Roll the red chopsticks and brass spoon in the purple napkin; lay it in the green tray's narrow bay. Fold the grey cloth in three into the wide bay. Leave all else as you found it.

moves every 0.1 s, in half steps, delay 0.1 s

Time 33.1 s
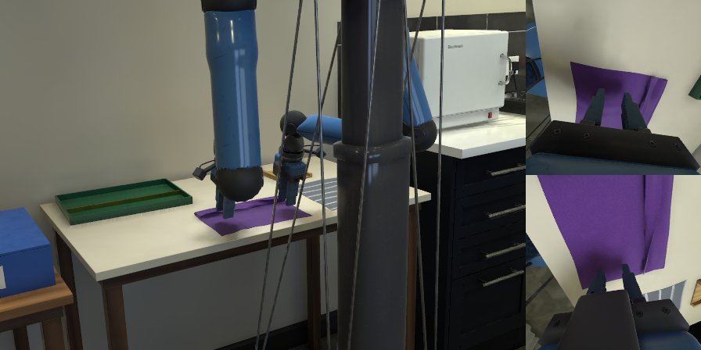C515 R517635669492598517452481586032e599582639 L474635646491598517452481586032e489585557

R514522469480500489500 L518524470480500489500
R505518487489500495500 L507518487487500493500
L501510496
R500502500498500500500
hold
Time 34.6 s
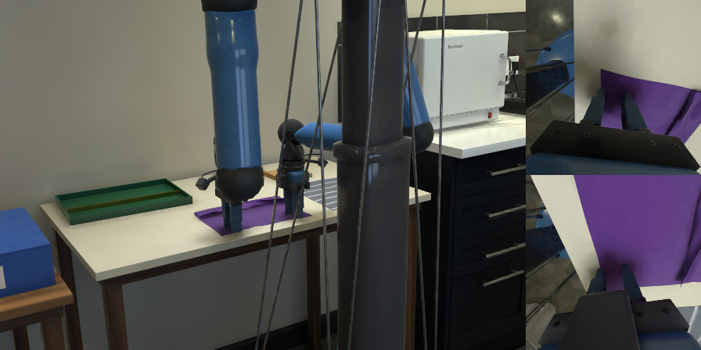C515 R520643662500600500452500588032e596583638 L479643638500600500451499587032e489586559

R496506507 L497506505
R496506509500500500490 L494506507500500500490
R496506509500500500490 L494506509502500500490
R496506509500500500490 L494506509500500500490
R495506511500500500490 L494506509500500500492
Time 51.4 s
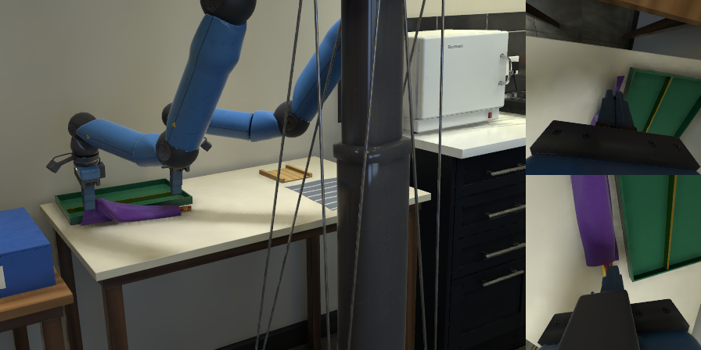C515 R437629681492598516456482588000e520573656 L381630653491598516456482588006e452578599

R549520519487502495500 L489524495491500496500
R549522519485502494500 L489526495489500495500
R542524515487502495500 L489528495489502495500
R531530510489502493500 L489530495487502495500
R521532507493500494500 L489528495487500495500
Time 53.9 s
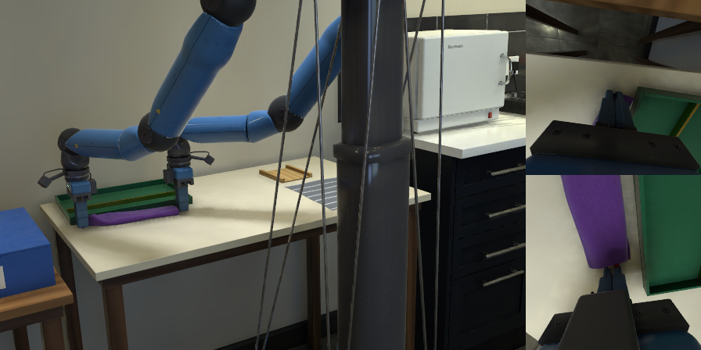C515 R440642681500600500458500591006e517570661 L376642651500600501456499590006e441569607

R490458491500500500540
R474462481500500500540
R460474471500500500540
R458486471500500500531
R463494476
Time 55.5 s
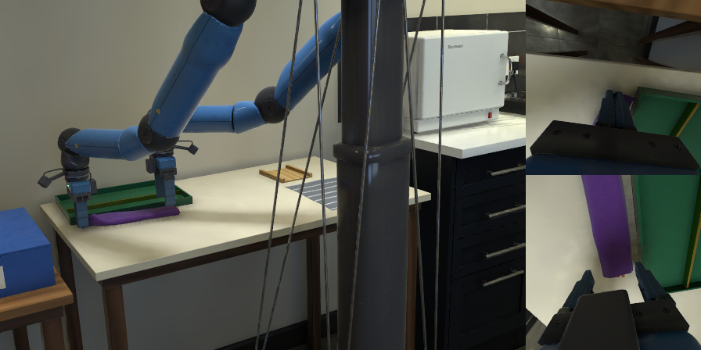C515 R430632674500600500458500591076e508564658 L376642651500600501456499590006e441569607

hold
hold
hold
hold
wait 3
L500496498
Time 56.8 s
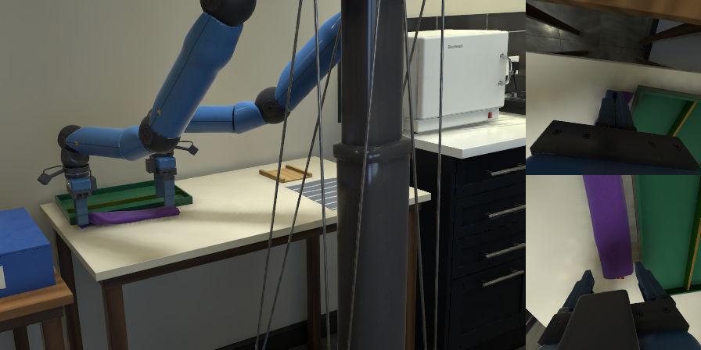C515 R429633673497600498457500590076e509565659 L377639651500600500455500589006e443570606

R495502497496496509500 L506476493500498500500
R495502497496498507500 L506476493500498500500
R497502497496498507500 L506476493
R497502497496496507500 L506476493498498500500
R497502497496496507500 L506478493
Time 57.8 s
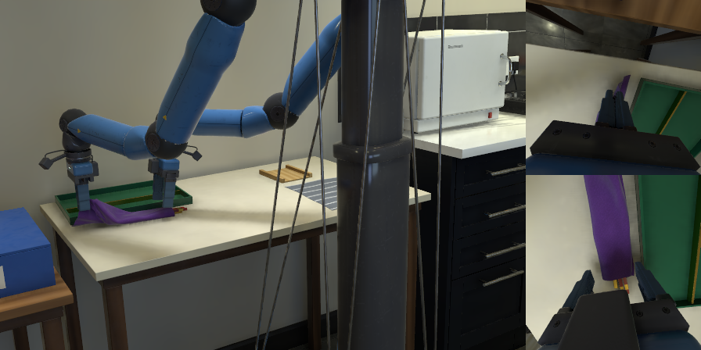C515 R427634672485599491453501588076e513568659 L379628648500600500453500588006e446573603

hold
hold
hold
hold
hold
R511498505500500498497 L498502500
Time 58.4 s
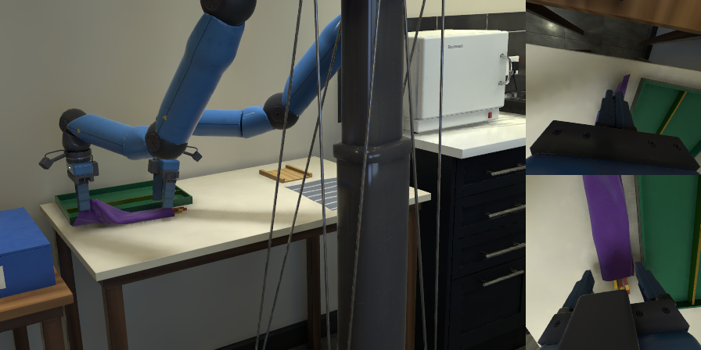C515 R427634672485598491452501588076e514569659 L379628648500600500453500588006e446573603

R521500514503498495500 L496506499500498500500
R533502523506498491500 L495512497
R545502528507500489497 L495516497
R548502531507500489500 L493516496
R548502531507498487497 L493518496500498500500
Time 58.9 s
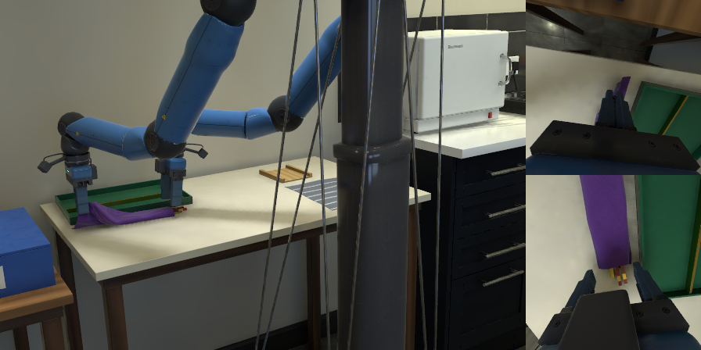C515 R434634676491599495452500588070e517571660 L378631647500600500452500588006e445573603

R545506528505498489500 L493520496
R539510526504500491497 L491522496
R529516522 L489526495
R523522516503500497497 L490530498
R516526510 L492526498
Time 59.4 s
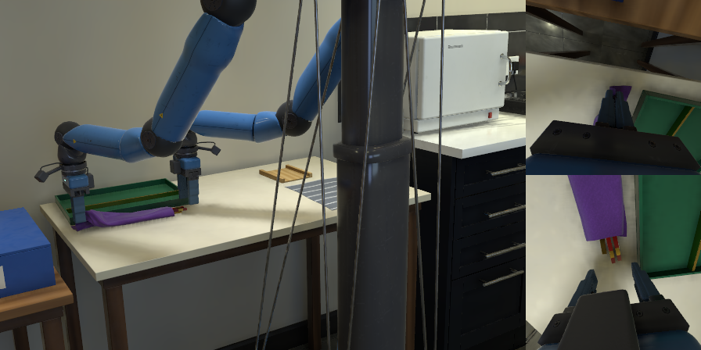C515 R445637684499600499451500587064e522574661 L376637646500600500451500587006e443571604

R511526507500500500497 L495518497
R503518503 L497510497
R500512500500500500497
R495506497
R491500494500500500497
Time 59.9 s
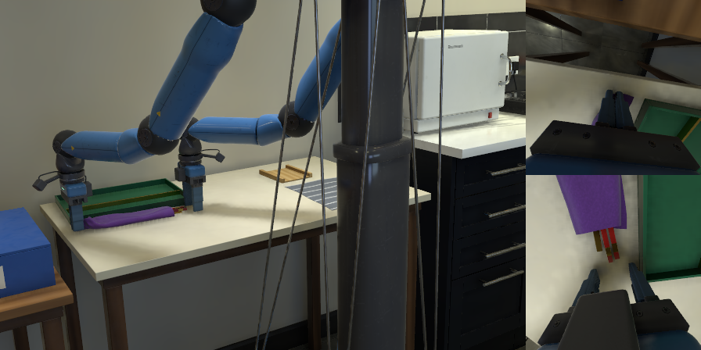C515 R447643686500600500451500587055e523574661 L374642645500600500451500587006e441570604

R487498493 L500500500
R484498490500500500497
R480498489
R482500489500500500497
R482500489
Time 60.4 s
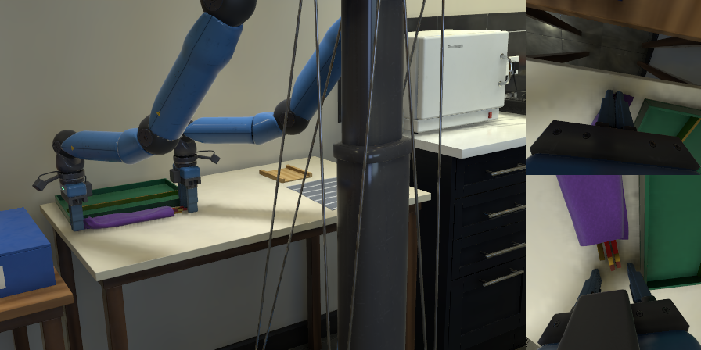C515 R444643684500600500451500587049e520572661 L374642646500600500451500587006e441570604

R482498489500500500497
R482498489
R482498489500500502497
R482500489
R482500489500500500497
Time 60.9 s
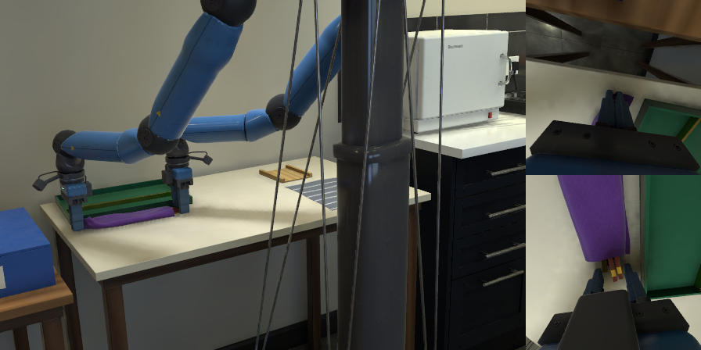C515 R438643680500600500451500587040e514569661 L374642646500600500451500587006e441570604

R482498489
R485500492500500500497
R491500496
R497498497500500500497
R502486500
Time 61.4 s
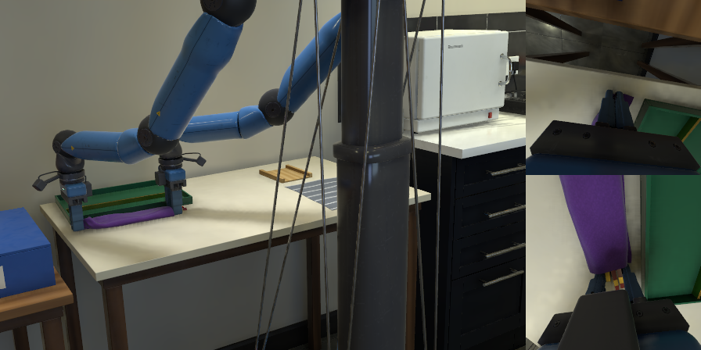C515 R434643678500600500451500587034e510566661 L374642645500600500451500587006e441570604

R502474500500500500519
R497468495502500500500
R485464486505500503540
R467472475507500504540
R456486470509500504532
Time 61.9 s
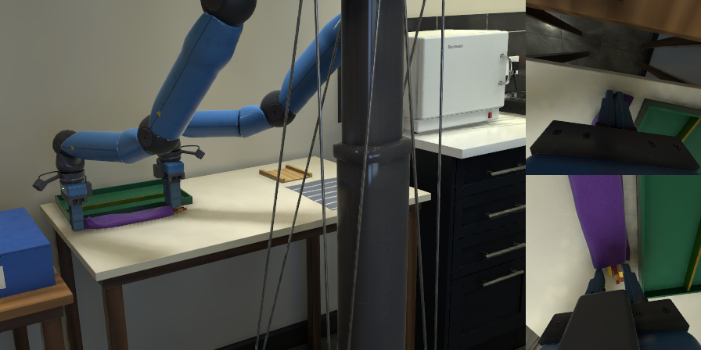C515 R432635676498600502451497587049e510566658 L374642646500600500451500587006e441570604

R459496473507500504500
R470500480505500503500
R484500490
hold
hold
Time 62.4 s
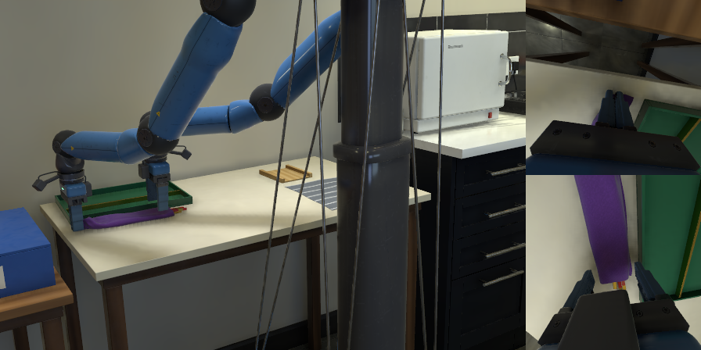C515 R424634671496600508451491587074e505562656 L374642645500600500451500587006e441570604

hold
R509498504500500500463
R521498514498500500460
R535500523495500497460
R545500532495500497460
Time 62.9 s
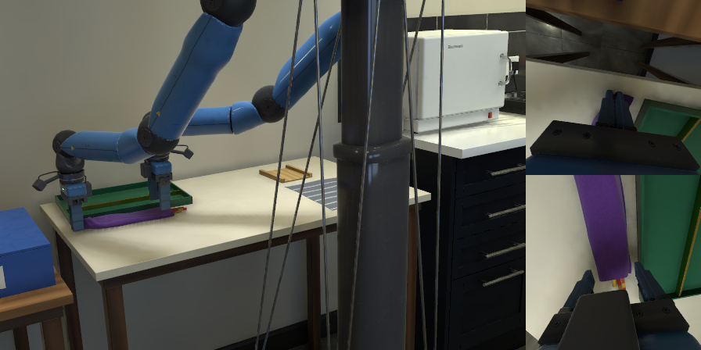C515 R426634672496600507451492587074e507564656 L374642645500600500451500587006e441570604

R551502534495500497460
R551504534495500497460
R548508531497500497470
R545510528497500497500
R539514524
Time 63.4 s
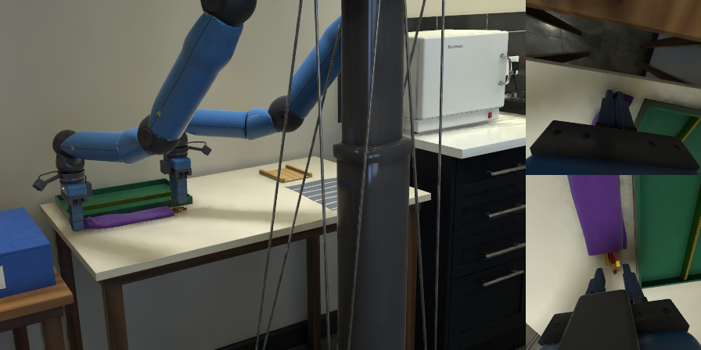C515 R439635681499600502451498587034e518571660 L374642646500600500451500587006e441570604

R534518521499500498500
R523524514
R509526506498500500500
R503520503
R502512500
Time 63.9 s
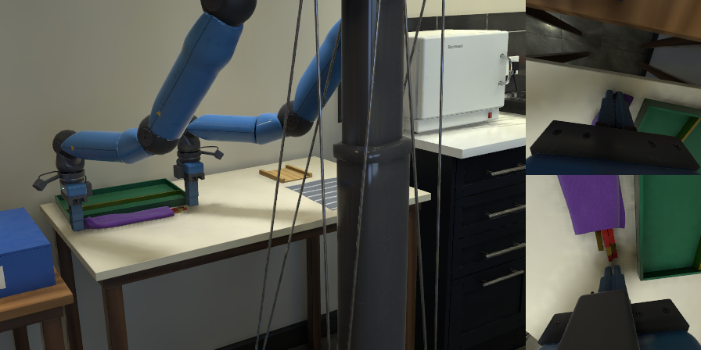C515 R447641686500600500451500587004e523574662 L374642646500600500451500587006e441570604

R500506498
hold
R500500500
hold
hold
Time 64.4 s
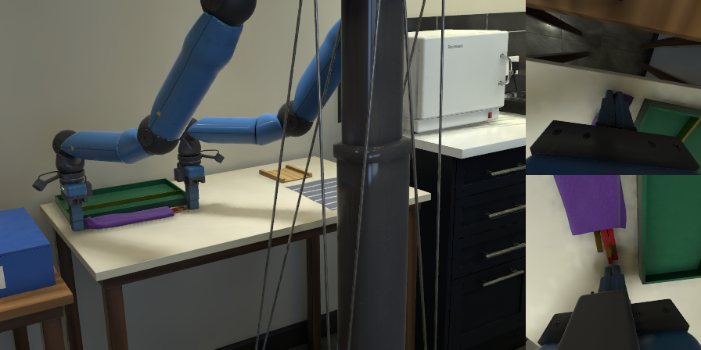C515 R447643686500600500451500587004e523574662 L374642645500600500451500587006e441570604

R497498497
R491498496
R487500493
R484500490
R482500489
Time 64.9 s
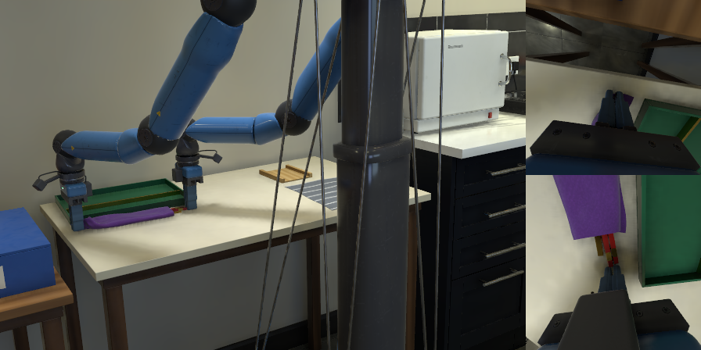C515 R445643685500600500451500587004e521573662 L374642646500600500451500587006e441570604

R480498491
R480498489
R482500489
R482500491
R482500489
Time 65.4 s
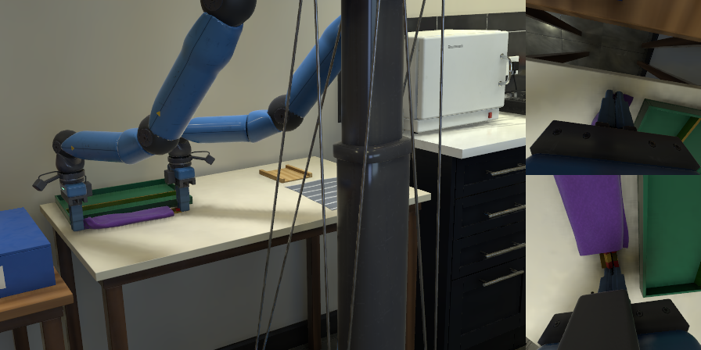C515 R440643682500600500451500587004e516570661 L374642646500600500451500587006e441570604

R482500489
R482500489
R482498489
R484498492
R489500495
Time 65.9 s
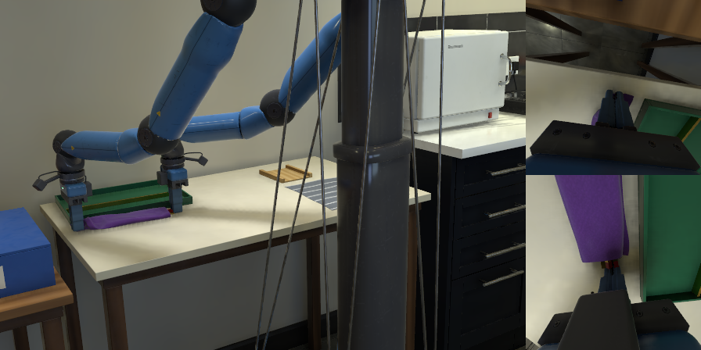C515 R435643680500600500451500587004e511566661 L374642645500600500451500587006e441570604

R495498497
R502488500
R504476499502500500540
R498466493504502501540
R486462484503500503540
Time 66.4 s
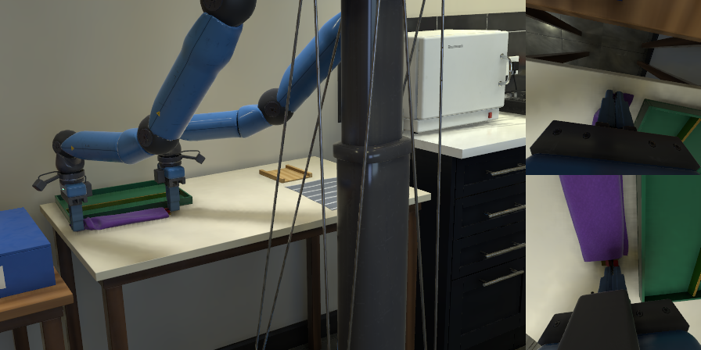C515 R434639679500600501451499587004e511566660 L374642646500600500451500587006e441570604

R469472476507500504540
R458486469509500504540
R460496471507500504540
R470500480505500503500
R484500490
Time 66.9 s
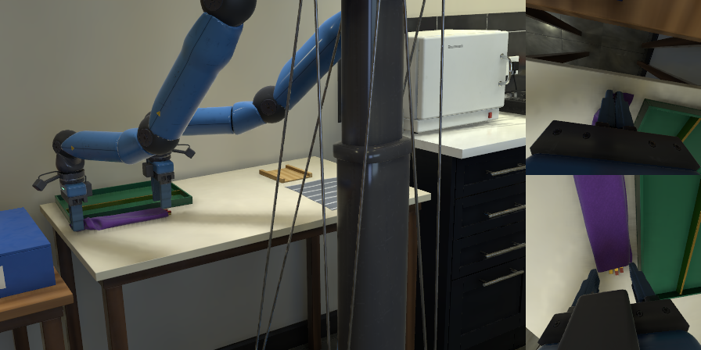C515 R426634672497600507452493587063e506563656 L374642645500600500451500587006e441570604

hold
hold
hold
hold
hold
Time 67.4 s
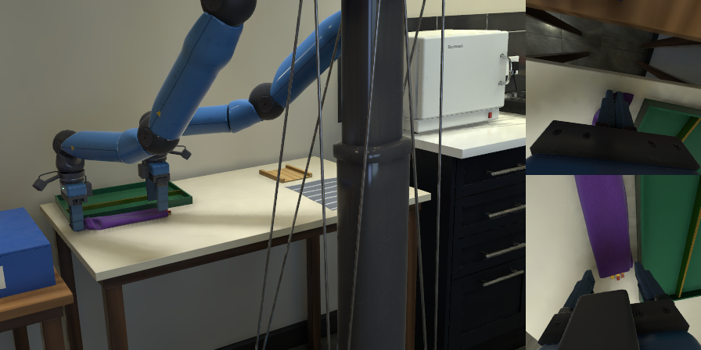C515 R424634671496600508452491587074e504561656 L374642646500600500451500587006e441570604

hold
hold
hold
R499514498
R497528497500502500500
R495532497
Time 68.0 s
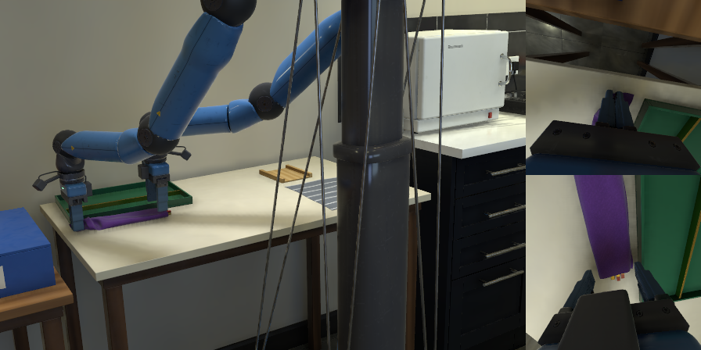C515 R424636671496600508452491587074e504561656 L374642646500600500451500587006e441570604

R494530499500502500493
R496518501
R497506503
R499500506500500500493
R499500506
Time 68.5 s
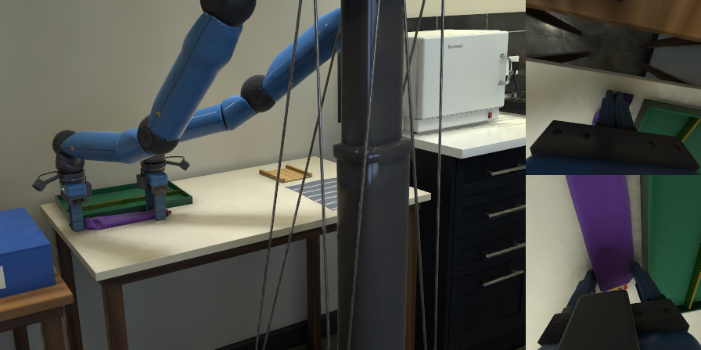C515 R422642671496600508453491588067e499556656 L374642645500600500451500587006e441570604

R497502505500500500493
R497502505
R499500504502500500493
hold
R500500500500500500493
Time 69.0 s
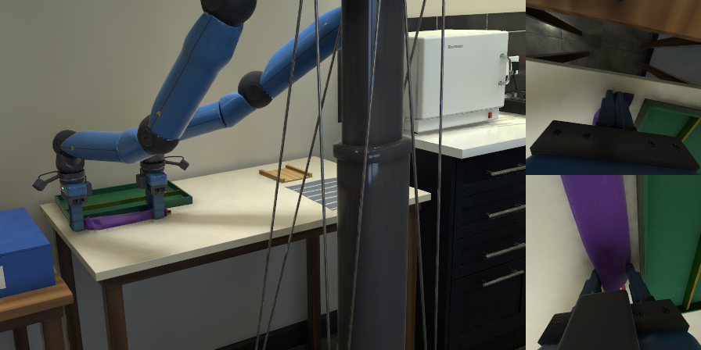C515 R422642672496600508453491588046e498554657 L374642645500600500451500587006e441570604

hold
R502500500500500500493
hold
R500500500500500500497
hold
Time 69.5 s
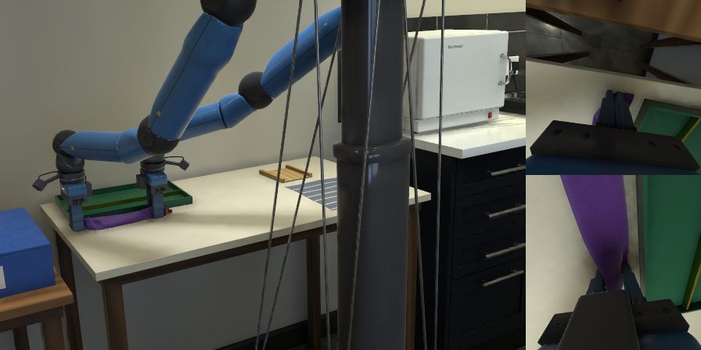C515 R422642672496600508453491588032e498554657 L374642645500600500451500587006e441570604

hold
hold
hold
hold
hold
R500500502500502500497
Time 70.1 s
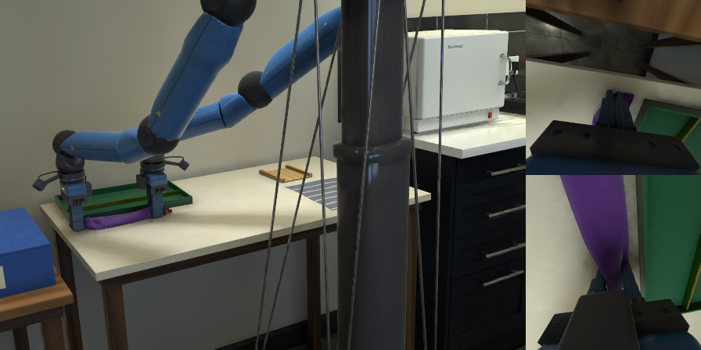C515 R422642672496600508453491588030e498554657 L374642645500600500451500587006e441570604

hold
hold
hold
R500500500500500500497
hold
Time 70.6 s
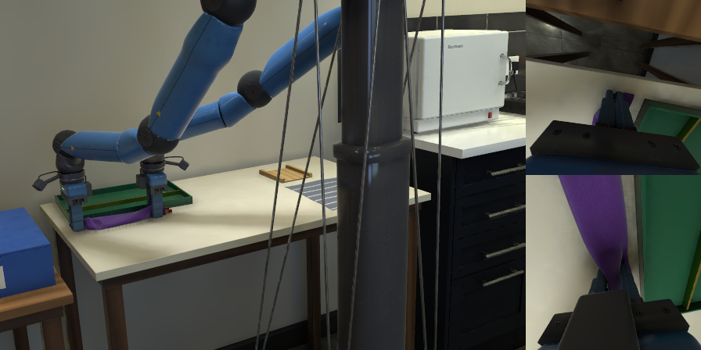C515 R422642672496600508454491588027e497553657 L374642645500600500451500587006e441570604

R502500500500500500497
hold
R500500500500500500497
R500500500
R500502498500500500497
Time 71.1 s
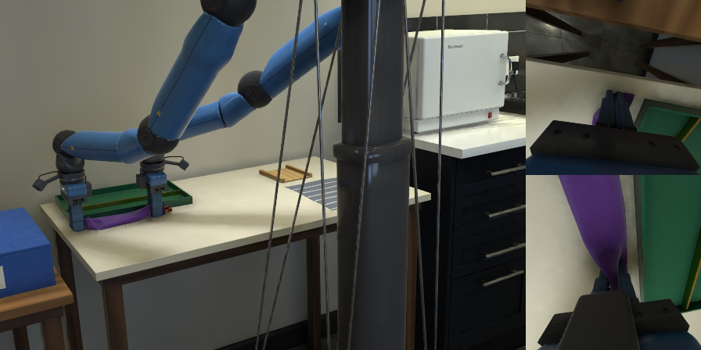C515 R422642673496600508454491588019e497553657 L374642645500600500451500587006e441570604

hold
R500500500500500500497
hold
R502500500500500500497
hold
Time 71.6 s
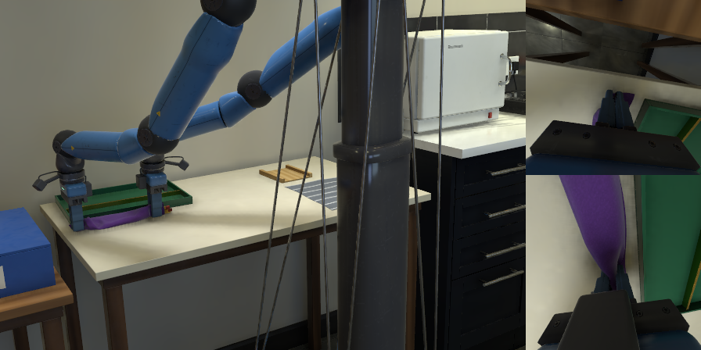C515 R422642672496600508454491588014e497553657 L374642645500600500451500587006e441570604

R502506499500500500497
R498498501
hold
hold
hold
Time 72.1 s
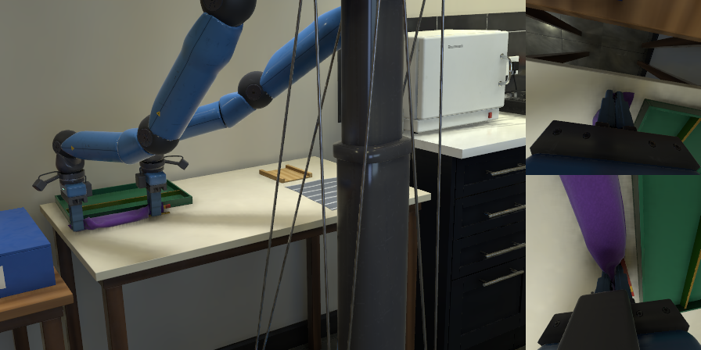C515 R421642673495600508454490588011e498554657 L374642645500600500451500587006e441570604

hold
hold
hold
hold
hold
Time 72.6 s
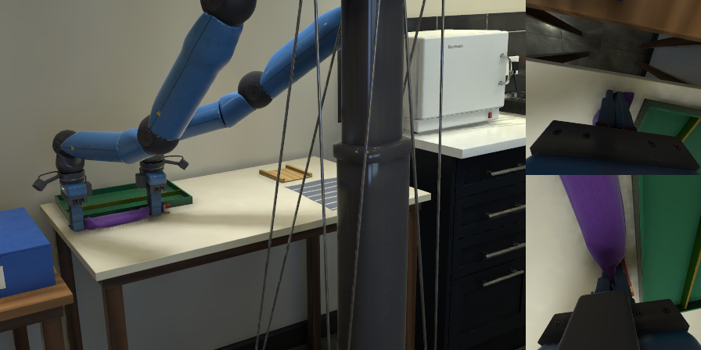C515 R421642673495600508454491588011e498554657 L374642645500600500451500587006e441570604

hold
hold
R504498499498500500500 L502498499
R508498500 L505498497
R515498500499500498500 L511498497
R523498498497498497500 L517496496
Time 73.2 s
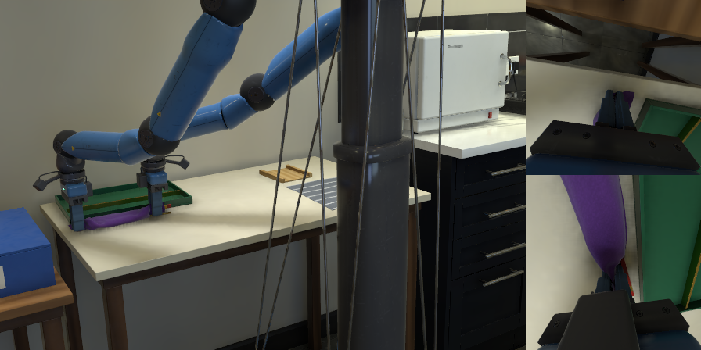C515 R422641673496600507454492588011e499555657 L375642645500600500451500587006e442571604

R530498497 L524498496
R534498496498500500497 L530500497500502500500
R536500497 L533500498
R535500499 L533500498
R535500499 L532500496
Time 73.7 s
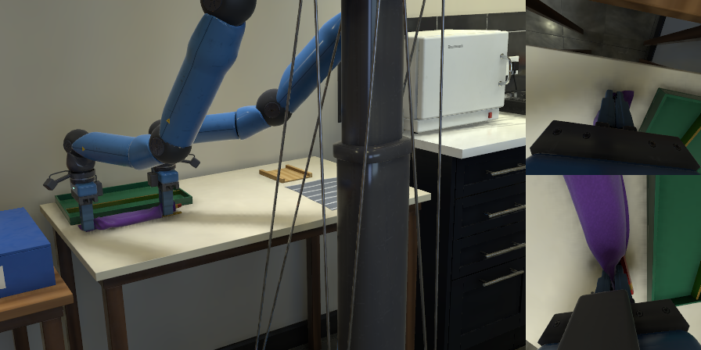C515 R431641672497600505453494588011e509565656 L382642644500600500452500588006e448575601

R536500497 L532500496
R536502497 L532500496
R536500497499500498500 L534500496
R535500499 L533500498
R535500499 L532500498
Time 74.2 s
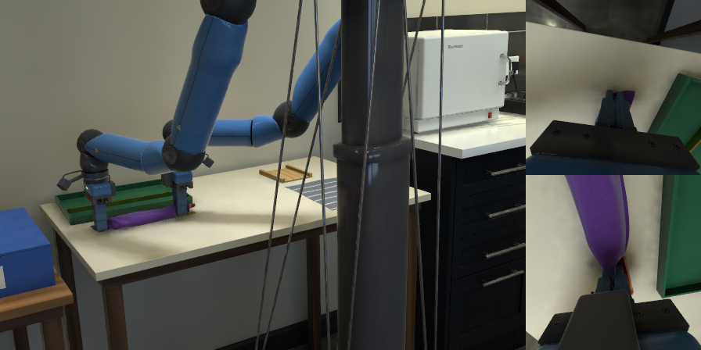C515 R441641671498600505453495588010e520573655 L391642643500600500452500588006e456579598

R533500498 L532500496
R532500498 L528500497
R523500498 L521500497
R515502498 L515500500
R506500500 L506500500
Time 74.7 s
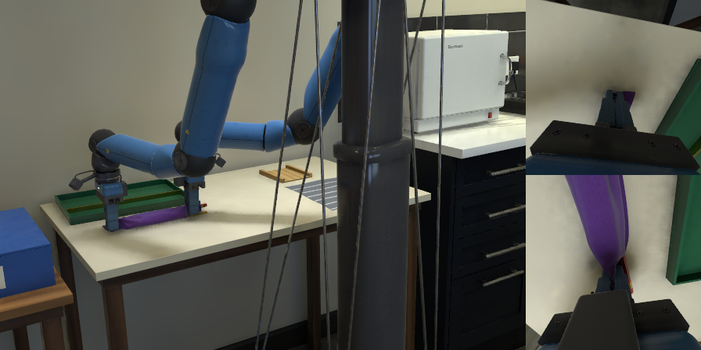C515 R449641671498600505453495588010e528578654 L399642643500600500452500588006e462582595

R502500500
hold
hold
hold
hold
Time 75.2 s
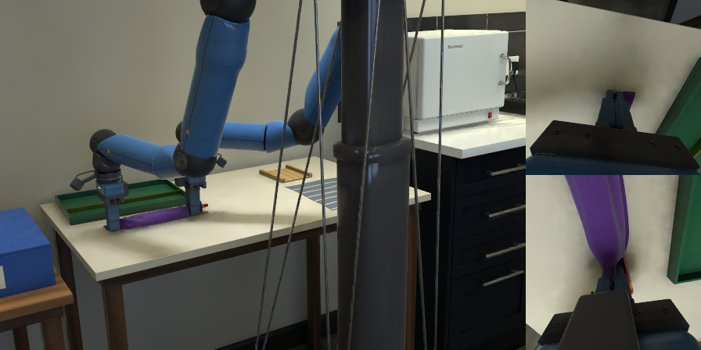C515 R449641671498600505453495588010e529579654 L399642643500600500452500588006e463582594

hold
hold
hold
hold
hold
R502498500500500500508
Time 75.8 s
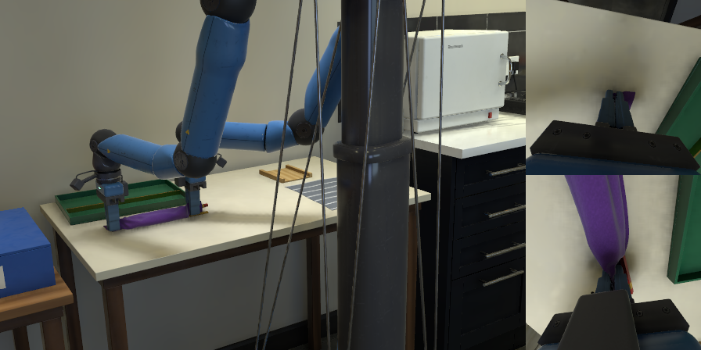C515 R449641671498600505453495588010e529579654 L399642643500600500452500588006e463582594

hold
R500498500
R500496500500500500512
R502494500
R502494500500500500507
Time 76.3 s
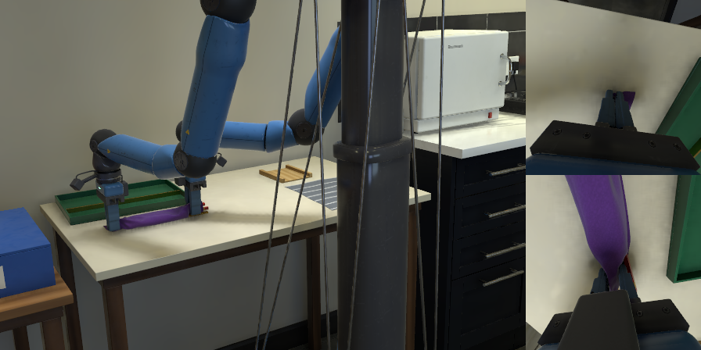C515 R449641671498600505453495588022e529579654 L399642643500600500452500588006e463582594

R504490501498500500500
R506484501
R514476503496500499500
R519470507
R524468510497498497500
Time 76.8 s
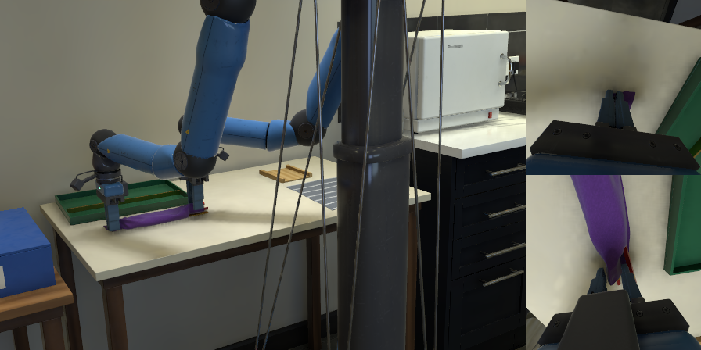C515 R452636672498600503453497588029e531579654 L399642643500600500452500588006e463582594

R528472513497500497500
R524480512497500497500
R515488508
hold
R502498500
